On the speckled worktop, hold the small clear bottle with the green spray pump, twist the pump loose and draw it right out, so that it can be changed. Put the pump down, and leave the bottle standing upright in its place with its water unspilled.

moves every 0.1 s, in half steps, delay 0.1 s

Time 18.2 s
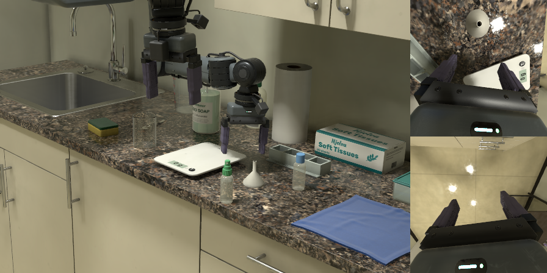C519 R488592582507600501584495445094e413501597 L530657685496600493402494480094e473610755

hold
B499495503
B496482511
B492467520
B489456525
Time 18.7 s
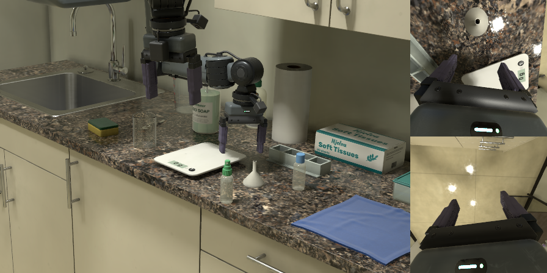C519 R487592581507600502585495447094e413501596 L528657685496600493403495478094e470610754

B489454526
B491461523
B494475516
hold
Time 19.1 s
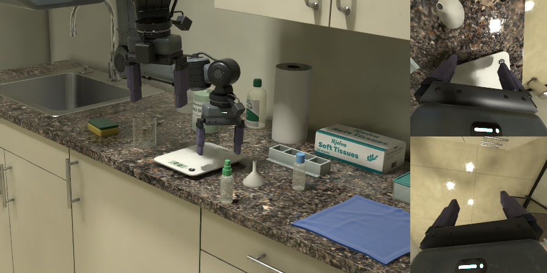C519 R480592576506600502589495454094e405501584 L512657682496600493405494471094e449610747

hold
hold
hold
hold
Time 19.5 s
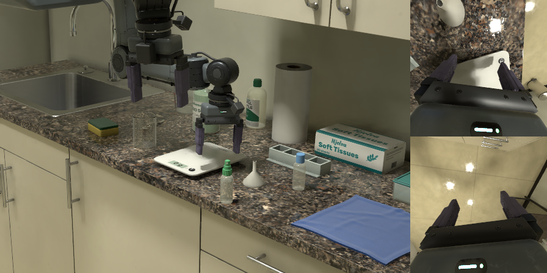C519 R481592576507600502589495454094e406501584 L513657683496600493405494471094e449610747

hold
R503512512506504494500 L503494490494514494500
R509526526513508487500 L505488480487526487493
R510540539517512481500 L503484472479526483500
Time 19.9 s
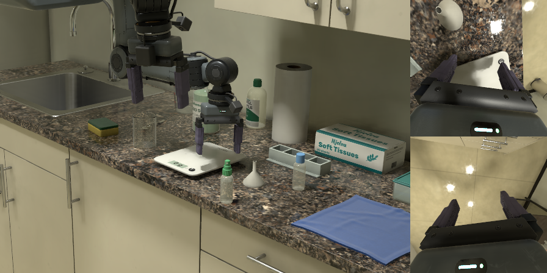C519 R482595579511599506587493451094e403504582 L514656681500599488402498480094e447610746

R512542545519514479500 L506480468477520483500
R507528528513510487500 L503486478487510489500
L502496492
L504498498498500498500e490498497
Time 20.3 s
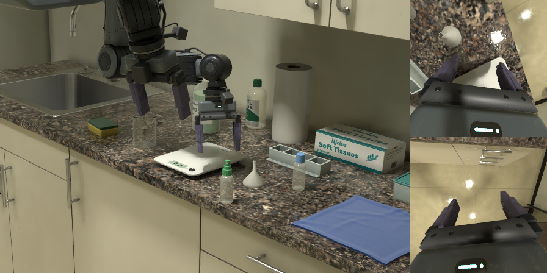C519 R483601585522597514582489444094e397510578 L514653676506597478401504489087e440609743

Le488498495
R503512514504502494496 L501496490496504496496
R512538539513508485500 L505482472487512487500
R512546545515512483500 L506478466483512483500
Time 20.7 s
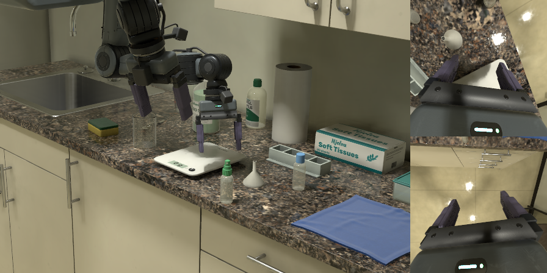C519 R485603587526595516581488443094e396511578 L515652674509596474401507492087e438609743

R505528526508508490500 L501488480491506490500
hold
Le504502502
R500502502502500498500 L500500498498502500496e506502500
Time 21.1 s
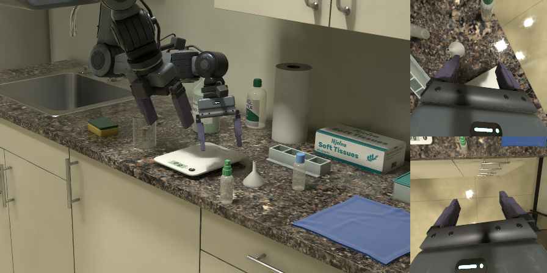C519 R486608592532593519577486438090e393517576 L516650671514594468401513496083e435608741

R505526524508506490500 L503488482490508492500
R516552549517512481496 L506476462481514481496
R517564561521516477500 L504470452477516477500
R519564563523516475494 L508468452479518475496
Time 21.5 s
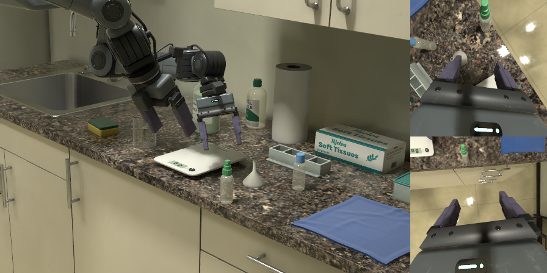C519 R488615599542587525572484433090e390523575 L516646665519589458402522501075e434609741

R521564561523516475500 L510468452489522475500
R523562561523516473500 L506472454501526478496
R523564559523516473500 L506476456515524489500
R523564557521518473496 L504480458526520499496
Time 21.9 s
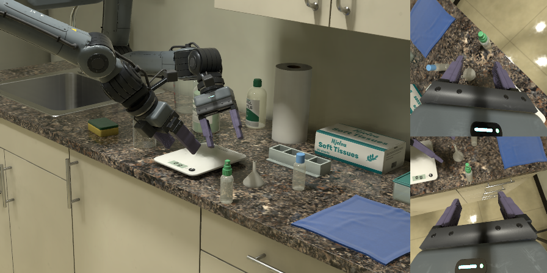C519 R493631614562571533559485421084e386544576 L518639654525584452409537519067e442609742

R525564555521518473500 L502480458532520506500
R525564555523516475500 L502480462532520508496
R525562551523516475500e510586543 L500482462532518508500
R528556545523516473500 L502486464532518510495
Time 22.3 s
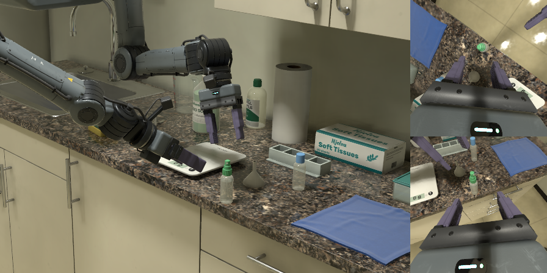C519 R499644626578552535546489412080e387563583 L518635645515594471412527540059e456607730

R526550539521518473500 L502492468532520510500
R524546533521518475497 L499498472529522511500
R521540525519514477500 L499506478525524511500
R521532519517512481500 L499510484522526509496
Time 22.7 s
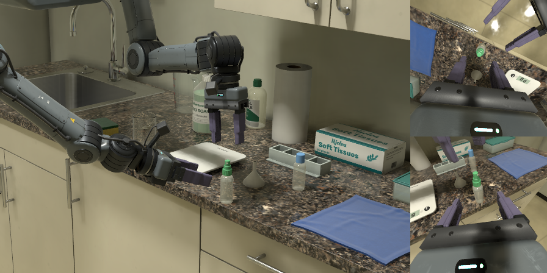C519 R504653632589533532535495407080e388577593 L518635639506599489418511556054e464601719

R519526513513510485500 L498514492518524507500
R516522509509508488500 L500514498512520505500
R510512504504506494500 L500510500506512502500
R502504502502502498500
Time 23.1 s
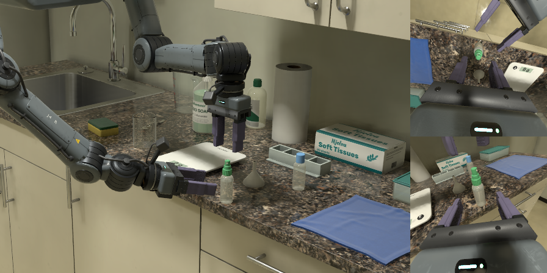C519 R508659635594521528529500404077e391588605 L518637638500600500428500570050e469597712

R500500498
hold
hold
hold
hold
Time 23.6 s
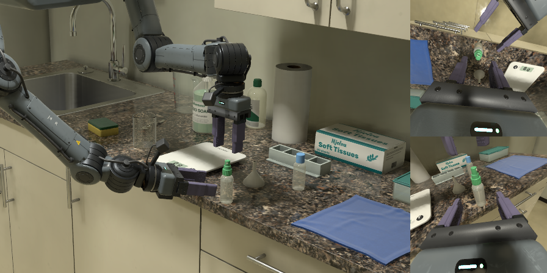C519 R508659635594521528529500404077e391589606 L518638638500600500429500570050e469597711

R514500503500500500494 L500516500500516500497
R528502507500500500487 L500532500500532500494
R537504512 L502542500500538500500
R539508512500500500482 L502546500500538500496
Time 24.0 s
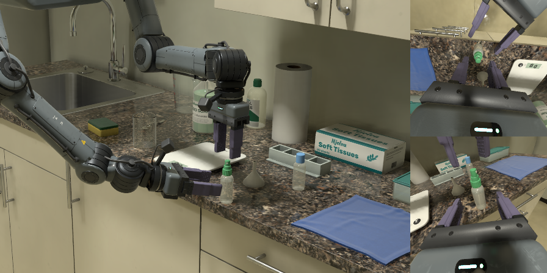C519 R512659636594521528529500404077e393590608 L518642638500600500440500580044e469597712

R539508512 L500544500500538500500
R535508512500500500487 L500538500500538500500
R526508507 L500528500500538500500
R518506505500502502488 L500518500500542500500
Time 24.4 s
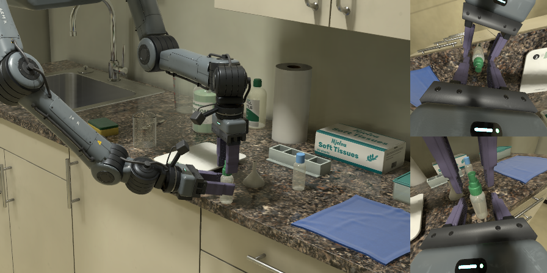C519 R520661638594520528529500404056e401591615 L518651638500600501466500594041e472597713

R510502503 L500510500498566500500e518490493
R504500500500500500460 L502504500500592502500e525486489
R500500500500500500460 L502498500500604502500
R498500500500500500469 L498498498500604500500
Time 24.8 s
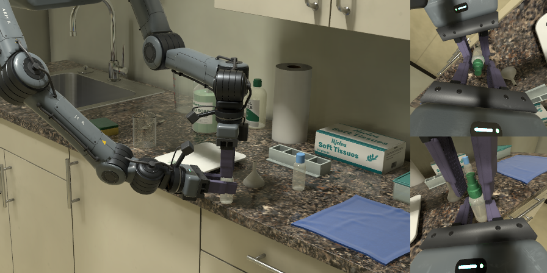C519 R522661639594521528528500404031e403592617 L518653638500600500522500598041e476595712

L498500500500604500500e533478488
L502500500500604500500
L502498500500604500500e528480491
L500500502502606502500e510490495
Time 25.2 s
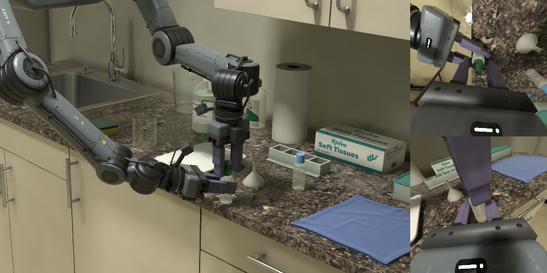C519 R522661639594521528528500404030e403592617 L518653638501600500585500552041e482590710

L498500500502606502500e502496496
L500500498500604500500e500498500
L502500500500604500500e498502502
L500500500500606500500e500500500
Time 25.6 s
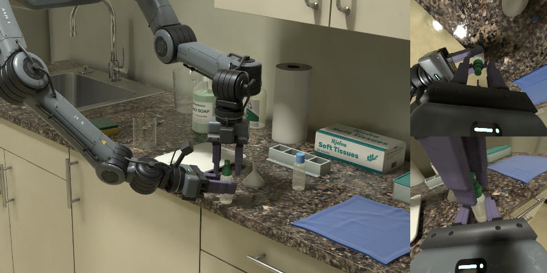C519 R522661639594521528528500404030e403592617 L518653638500600500597500475041e483589709

L498500500500606500500e500500500
L500500500500606500500e498502500
L500500500500606500500e502500500
L500500500500606500500e502500500
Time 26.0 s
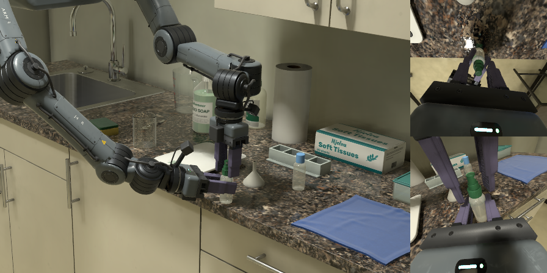C519 R522661639594521528528500404030e403592617 L518653638500600500549500413041e483589709

L502500500500606500500e502498500
L500500500500604500500e500500500
L500500500500604500500e498502502
L500500500500606500500e500500500
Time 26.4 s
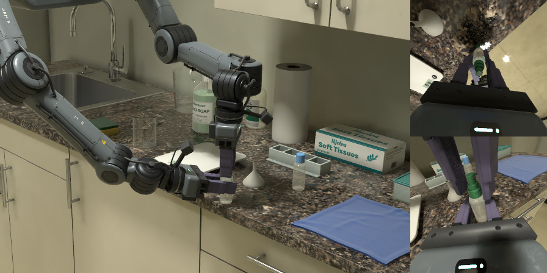C519 R522661639594521528528500404030e403592617 L518653638500600500472500404041e484589709

L500500500500606500500e500500500
L500500500500598500500e498502502
L498500500500562500500
hold
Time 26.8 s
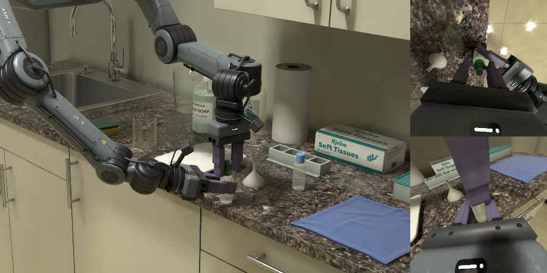C519 R522661639594521528528500404030e403592617 L518653638500600500414500448041e483589709

hold
hold
L500500500500500500460
hold
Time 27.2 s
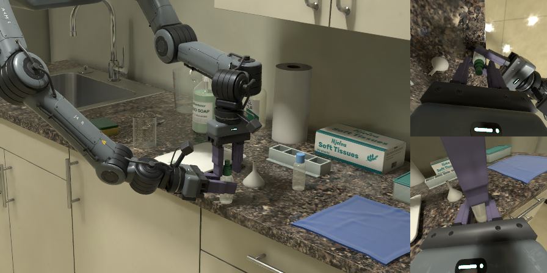C519 R522661639594521528528500404030e403592617 L518653638500600500413501452041e484589709

L500500498
hold
hold
hold
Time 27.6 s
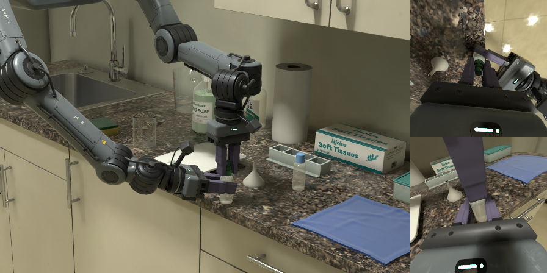C519 R522661639594521528528500404030e403592617 L518653638500600500412501452022e484589709

hold
hold
L500500500500492500500
L500500500500454500500
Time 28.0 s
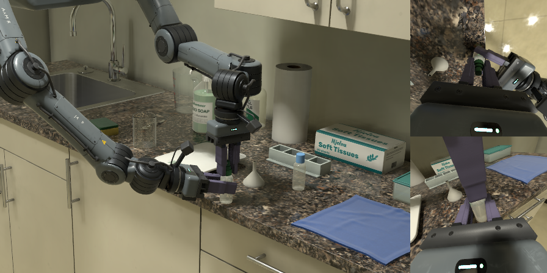C519 R522661639594521528528500404030e403592617 L518653638500600500413500451022e484589709

R500500500 L500500500500412500500e466526508
L500500500500392500500
L500500502500388500500
L500500500500390500500
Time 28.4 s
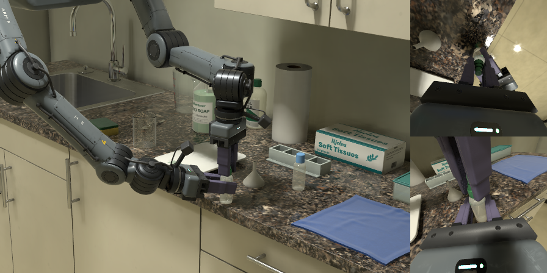C519 R522661639594521528528500404030e403592617 L518653638500600500460500408022e478593710

L500500500500390500500
L500500500500392498500
L500500500500392498500
L500500500498390500500
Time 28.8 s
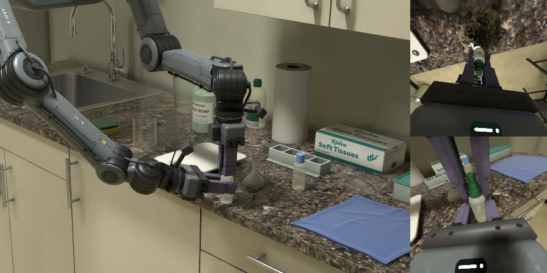C519 R522661639594521528528500404030e403592617 L518653638500600501541500409022e473596713

L500500500498390500500
L500500500500392500500
L500500498500392500500
L500500498500392500500
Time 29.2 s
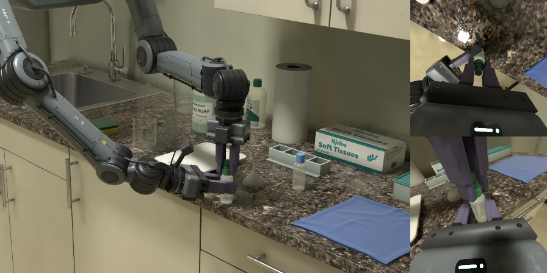C519 R522661639594521528528500404030e403592617 L518653638500600500595500470022e471598714

L500500500500392500500
L500500500500390500500
L500500500500390500500
L500500498500392500500
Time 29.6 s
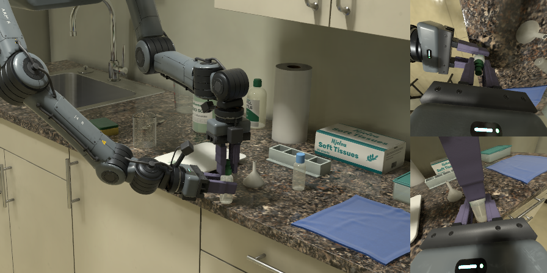C519 R522661639594521528528500404030e403592617 L518653638500600500586500550022e470598714

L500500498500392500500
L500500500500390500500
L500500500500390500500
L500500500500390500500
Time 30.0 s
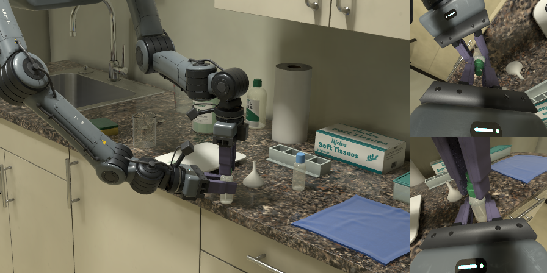C519 R522661639594521528528500404030e403592617 L518653638500600500521500598022e470597712

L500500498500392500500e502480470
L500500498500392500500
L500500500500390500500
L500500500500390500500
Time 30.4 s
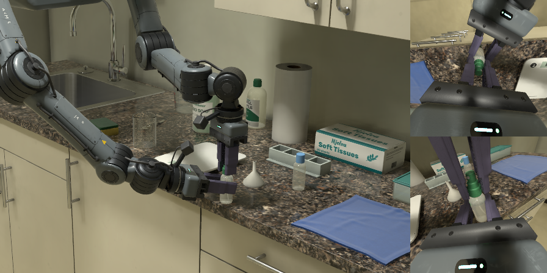C519 R522661639594521528528500404030e403592617 L518653638500600500441500581022e470593707

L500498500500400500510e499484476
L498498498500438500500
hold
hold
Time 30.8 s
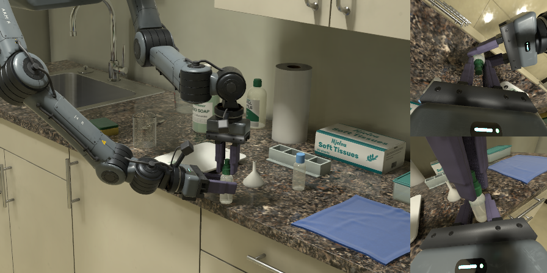C519 R522661639594521528528500404030e403592617 L518652638500600500406500534023e470590702

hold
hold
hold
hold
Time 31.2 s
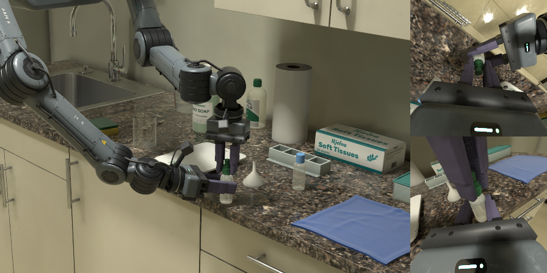C519 R522661639594521528528500404030e403592617 L518652638500600500406500535024e470590701

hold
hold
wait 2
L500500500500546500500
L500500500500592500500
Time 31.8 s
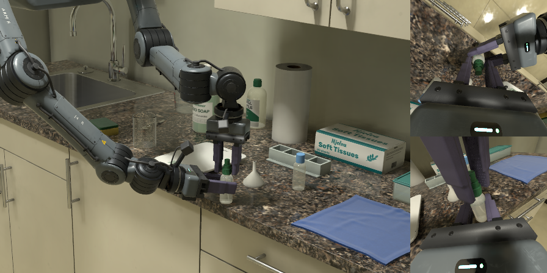C519 R522661639594521528528500404030e403592617 L518652637500600500408500539033e470590701

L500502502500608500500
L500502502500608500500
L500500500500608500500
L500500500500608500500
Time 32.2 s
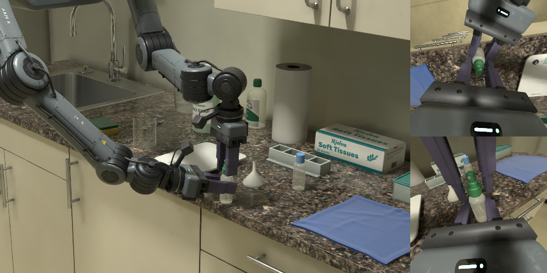C519 R522661639594521528528500404030e403592617 L518653638500600500465500594033e470594708

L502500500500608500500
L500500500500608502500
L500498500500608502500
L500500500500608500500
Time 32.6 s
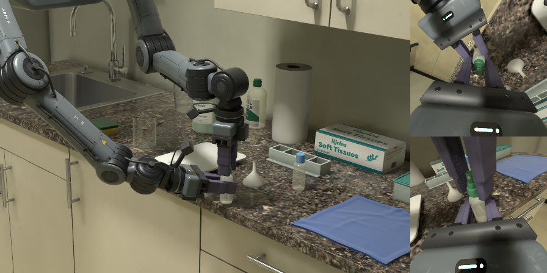C519 R522661639594521528528500404030e403592617 L518652638500600500555500584033e470597713

L500502500500610500500
L500500500498610500500
L500498500498608500500
L500500500500608500500
